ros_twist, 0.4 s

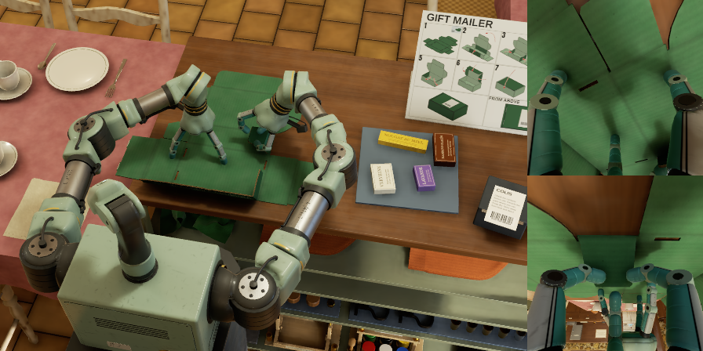R 634 -72 38, 0 48 -88, -87 44 24, 32, tips 0 -23 133, 22 13 134, -20 12 132. L 593 66 14, 0 0 -100, 100 4 0, 142, tips 0 82 147, 71 -42 147, -71 -41 147. Base. Camera -640 -411 1555, 60 15 -79, 21 -98 -3

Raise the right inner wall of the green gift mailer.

right_twist: {linear: {x: 0.001, y: -0.072, z: 0.123}, angular: {x: -0.45, y: 0.00, z: 0.00}}
right_gripper: {position: 0.031}
right_thumb: {thumb_x: 0.000, thumb_y: 0.000, thumb_z: 0.000}
right_index: {index_x: -0.006, index_y: -0.005, index_z: -0.004}
right_middle: {middle_x: 0.000, middle_y: 0.000, middle_z: 0.000}
left_twist: {linear: {x: 0.000, y: -0.001, z: 0.000}, angular: {x: 0.00, y: 0.00, z: 0.00}}
left_gripper: {position: 0.133}
left_thumb: {thumb_x: 0.000, thumb_y: 0.000, thumb_z: 0.000}
left_index: {index_x: 0.000, index_y: 0.000, index_z: 0.000}
left_middle: {middle_x: 0.000, middle_y: 0.000, middle_z: 0.000}
cmd_vel: {linear: {x: 0.000, y: 0.000}, angular: {z: 0.000}}
